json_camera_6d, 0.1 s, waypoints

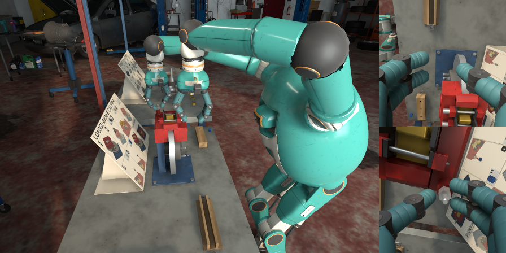R -129 -88 956, 0 88 48, -92 19 -34, 15, tips 0 -16 145, 12 15 146, -12 15 146. L 9 -29 707, 0 87 49, -100 5 -8, 30, tips 0 24 145, 12 -23 147, -12 -23 147. Base. Camera 686, -1 -87 -49
{"right": {"position": [-0.129, -0.088, 0.956], "rotation": [0.386, 0.444, -0.809, -0.923, 0.189, -0.336], "gripper": 0.015, "thumb": [0.000, -0.016, 0.145], "index": [0.012, 0.015, 0.146], "middle": [-0.012, 0.015, 0.146]}, "left": {"position": [0.009, -0.029, 0.707], "rotation": [0.098, 0.492, -0.865, -0.995, 0.049, -0.085], "gripper": 0.030, "thumb": [0.000, 0.024, 0.145], "index": [0.012, -0.023, 0.147], "middle": [-0.012, -0.023, 0.147]}, "base": [0.000, 0.000, 0.000]}

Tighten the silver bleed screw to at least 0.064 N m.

{"right": {"position": [-0.130, -0.088, 0.957], "rotation": [0.785, 0.299, -0.543, -0.620, 0.388, -0.682], "gripper": 0.014, "thumb": [0.000, -0.016, 0.145], "index": [0.012, 0.015, 0.146], "middle": [-0.012, 0.015, 0.146]}, "left": {"position": [0.009, -0.029, 0.708], "rotation": [0.090, 0.496, -0.864, -0.996, 0.045, -0.078], "gripper": 0.030, "thumb": [0.000, 0.024, 0.145], "index": [0.012, -0.023, 0.147], "middle": [-0.012, -0.023, 0.147]}, "base": [0.001, 0.000, 0.000]}
